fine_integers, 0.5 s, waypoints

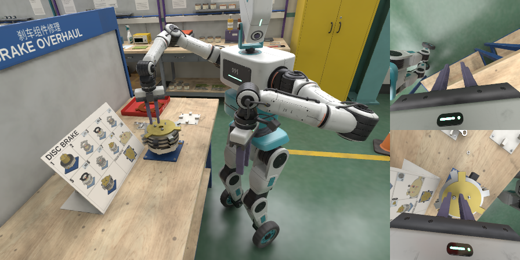R 520 -134 171, 0 0 -100, -95 32 0, 24. L 380 361 189, 0 0 -100, 86 50 0, 36. Base. Camera 767 798 707, -37 -75 -54, -88 47 -6
51973,-13408,17071,-18358,25458,38,2379,37990,36078,18854,-15661,-27213,6,3567,0,0,0

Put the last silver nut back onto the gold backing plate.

47542,-20856,17202,-28772,12632,28,2379,37989,36048,18870,-15659,-27211,-2,3567,-4,-3,-1
